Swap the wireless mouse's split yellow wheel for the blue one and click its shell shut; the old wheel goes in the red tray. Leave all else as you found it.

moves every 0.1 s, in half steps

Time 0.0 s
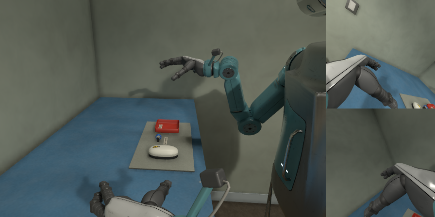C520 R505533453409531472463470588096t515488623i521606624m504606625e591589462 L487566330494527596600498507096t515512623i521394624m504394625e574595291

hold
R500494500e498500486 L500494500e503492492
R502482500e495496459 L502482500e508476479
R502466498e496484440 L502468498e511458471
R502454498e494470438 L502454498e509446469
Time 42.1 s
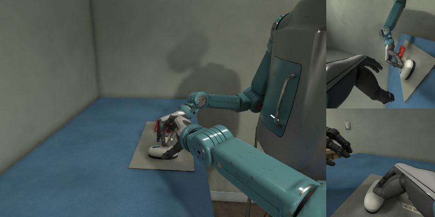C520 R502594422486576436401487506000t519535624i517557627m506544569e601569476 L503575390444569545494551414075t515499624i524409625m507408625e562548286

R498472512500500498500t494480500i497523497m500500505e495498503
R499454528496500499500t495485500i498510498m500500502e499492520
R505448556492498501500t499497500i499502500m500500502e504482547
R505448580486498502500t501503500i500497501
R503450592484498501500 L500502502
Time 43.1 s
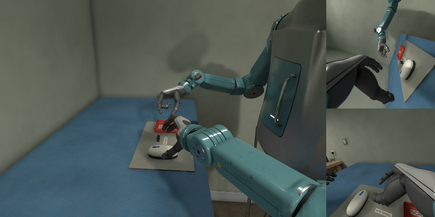C520 R504574450488564424401488506019t515523624i515570625m506544574e604559497 L502575391444569545494551414075t515499624i524409625m507408625e562548286

hold
hold
hold
hold
hold
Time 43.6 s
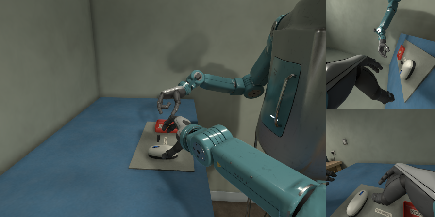C520 R504574450488564424401488506019t515524624i515570625m506544574e604559497 L502575391444569545494551414075t515499624i524409625m507408625e562548286

R500502500
hold
hold
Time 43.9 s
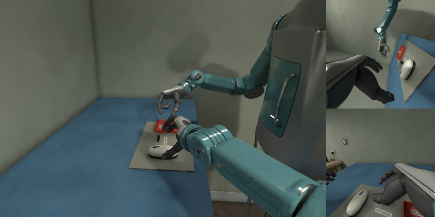C520 R504574450488564424401488506019t515524624i515570625m506544574e604559497 L502575391444569545494551414075t515499624i524409625m507408625e562548286

hold
hold
hold
hold
hold
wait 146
done
